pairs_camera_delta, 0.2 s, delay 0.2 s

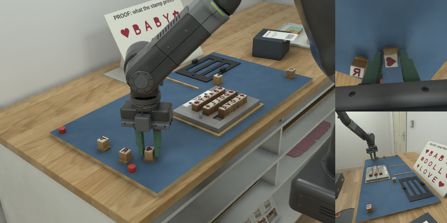R -43 91 1004, 4 87 49, 98 6 -20, 28. Camera 604, -4 -87 -48

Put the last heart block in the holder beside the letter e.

position x=+0 y=+0 z=+0 grip=-28
